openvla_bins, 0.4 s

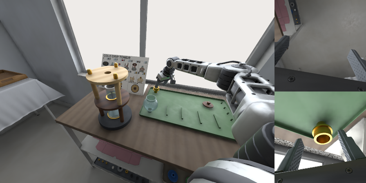R 176 -48 718, -16 58 80, -89 26 -37, 65. L -372 -7 -2, 0 82 57, -64 44 -63, 110. Base. Head -31 35. Camera 464, 0 -82 -57

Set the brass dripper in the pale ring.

124 130 139 128 128 128 150 128 128 128 128 128 128 255 128 128 128 128 128
